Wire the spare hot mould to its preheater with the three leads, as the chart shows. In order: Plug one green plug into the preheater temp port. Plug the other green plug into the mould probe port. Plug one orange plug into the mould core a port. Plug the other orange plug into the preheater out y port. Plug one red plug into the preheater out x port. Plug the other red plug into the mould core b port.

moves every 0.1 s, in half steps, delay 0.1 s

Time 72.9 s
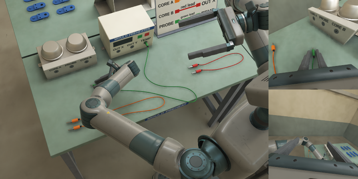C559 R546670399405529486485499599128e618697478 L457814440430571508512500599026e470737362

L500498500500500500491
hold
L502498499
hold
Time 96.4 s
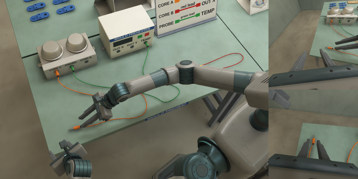C559 R445803380431568475466500594030e571763431 L429777341451570551573500569060e484723224

R460564487502502499500
R473548491
R487526496
R497510499
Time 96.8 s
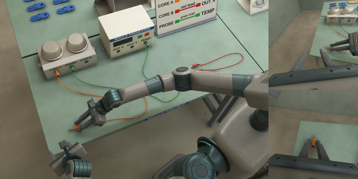C559 R439813378431569476467500594030e567764422 L429778341451570551573500569060e484723224

hold
hold
R502498499500500500491
L502498499
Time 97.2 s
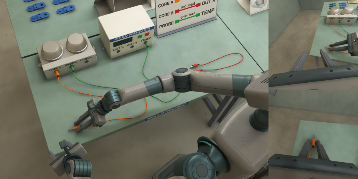C559 R438814378431569476467500594028e566765421 L429777341451570552573500569060e484723224

hold
hold
R504496500501500502479
hold
hold
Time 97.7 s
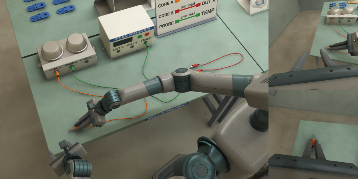C559 R438814378431569476467500594015e566765421 L429777341451570552573500569060e484723224

hold
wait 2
R507466505500510500500
R514434515500522500500
R530414536500536500500
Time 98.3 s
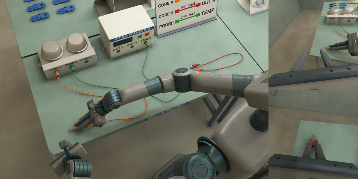C559 R439813378431568477468499595015e566765421 L429777341451570552573500569060e484723224

R549414560498544501500
R569438590498548501500
R583462613500548500500
R591482624500548500500
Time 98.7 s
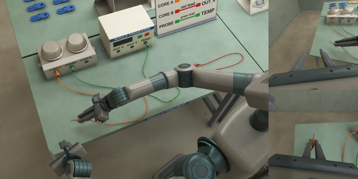C559 R445800386427568492489500599015e570765428 L429777341451570552573500569060e484723224

R595492629500548500500
R596496630500548500500
R598500629500548500500
R598500629502548499500e568522548
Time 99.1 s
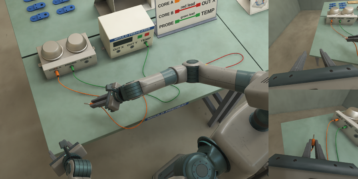C559 R459798406428568511515500599015e582770438 L429777341451570552573500569060e484723224

R599500631502546499500e563502557
R599500631502546499500e560482568
R601500630499546498500e557462576
R601500630499548498500e555460571
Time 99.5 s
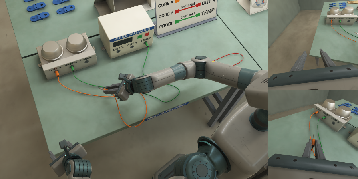C559 R475798426432568529539500592015e593772447 L429777341451570552573500569060e484723224

R603498629499548498500e554452569
R603498629499548498500e553446567
R602498628502546499500e554440566
R603498627501546497500e553436563
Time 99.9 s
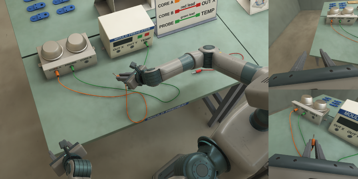C559 R491798447442568545562500579015e603765459 L429777341451570552573500569060e484723224

R601498626500546500500e551444555
R595500624500546500500e545442549
R584508619500544500500e537454537
R556518608499540498500e512456523
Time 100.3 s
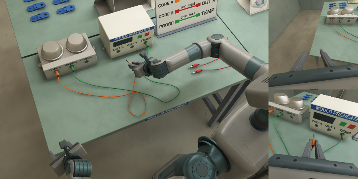C559 R507799467455568558580500561015e612756468 L429778341451570552573500569060e484723224

R528528594499536498500e491470509
R505522571500524500500e482480500
R496516549
R495504530
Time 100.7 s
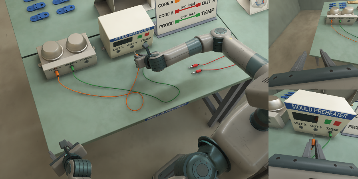C559 R513802483469569566590500543015e613750471 L429777341451570551573500569060e484723224

R498500514500502500500
R501498506
hold
hold
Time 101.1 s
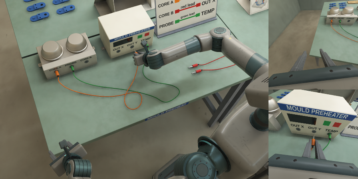C559 R512803487470569566591500541015e612750471 L429777341451570552573500569060e484722224

hold
R502498499
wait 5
R504500498
hold
hold
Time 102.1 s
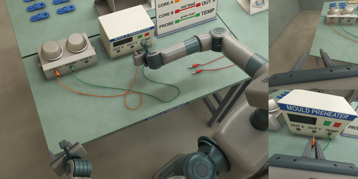C559 R512803487470569566591500541015e612750471 L429777341451570552573500569060e484722224

hold
R498498505501500502500
R495498512
R493498517
R492496520
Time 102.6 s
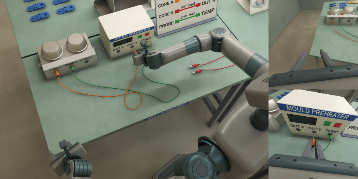C559 R511804488470568567591500541015e612750471 L429777341451570552573500569060e484722224

R491496522
R490496525
R490498528
R490498528
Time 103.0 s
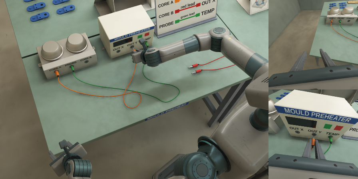C559 R509803492470568567591500541015e611749471 L429777341451570552573500569060e484722224

R488496529
R488496529
R488496533
R488496533
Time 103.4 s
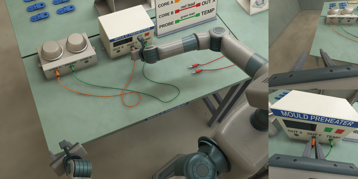C559 R508803495470569566591500541015e610749471 L429777341451570552573500569060e484722224

hold
hold
R501498506
R506498495
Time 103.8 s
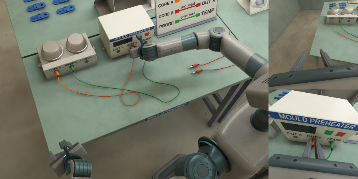C559 R507803498470570566591500541015e610748471 L429777341451570552573500569060e484722224

R507496492
hold
hold
hold
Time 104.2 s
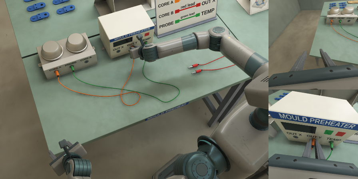C559 R507804498470569566591500541015e610748471 L429778341451571551573500569060e484722224

R504496498
hold
hold
hold
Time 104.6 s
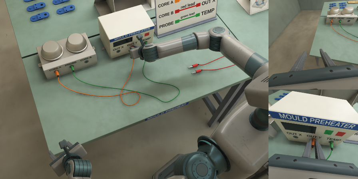C559 R507804498470568566591500541015e610748471 L429777341451570552573500569060e484722224

R502498499
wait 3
R504498500501500502520
R504498500500500500500
hold
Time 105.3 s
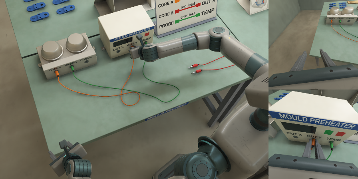C559 R507803498470568566591500541023e610748471 L429777341451570552573500569060e484722224

hold
R502498499500500500516
R509484486500494500500
R517462467500484500500
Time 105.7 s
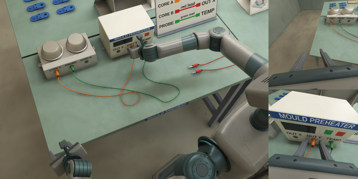C559 R507804498470569566591500541051e610748471 L429777341451570552573500569060e484722224

R534440453500470500500
R552424453499460498500
R574422469498454496500
R591424489498450496500
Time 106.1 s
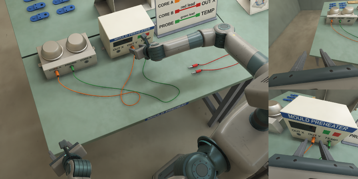C559 R510796492462569562585500553051e618745475 L429778341451570552573500569060e484722224

R604432505498450496500e662436545
R614434516498448496500e675434534
R618442516498448496500e682434521
R621450512498448496500e679438507
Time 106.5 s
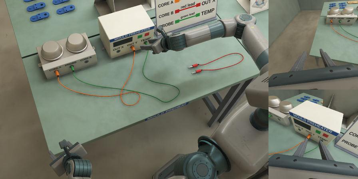C559 R525785491448570549568498574051e642735482 L429777341451570552573500569060e484722224

R623462504498448496500e676444493
R626474496496448497500e671452479
R630486487496450497500e666456469
R636500480496450497500e661464458
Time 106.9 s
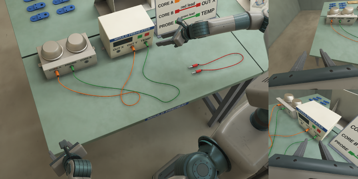C559 R545779492438572532544497590051e671726482 L429777341451570552573500569060e484722224

R638512472497450499500e653472448
R639524464499450498500e643476442
R638532458499452498500
R635540453499454498500
